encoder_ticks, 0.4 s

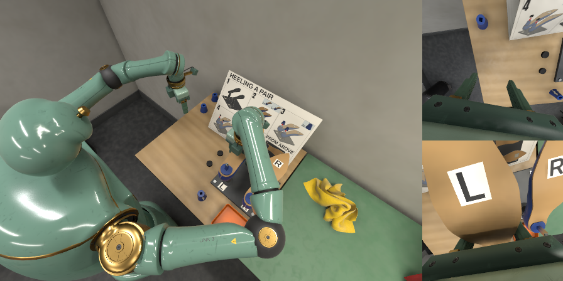R joints 108 49 -82 99 140 -126 96, 525 -257 973, -1 0 -100, -1 -100 0, 64. L joints 99 19 -69 85 139 -141 99, 551 81 981, 1 0 -100, -35 -94 0, 66. Torso joints 227. Base. Camera 215 -406 1622, 38 36 -85, 67 -74 -1
3276,2605,1110,3180,3638,616,3144,64,3178,2259,1269,3011,3625,445,3172,66,227,0,0,2048

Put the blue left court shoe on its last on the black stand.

3255,2609,1113,3191,3614,633,3138,54,3176,2259,1270,3013,3623,446,3172,66,227,0,0,2048
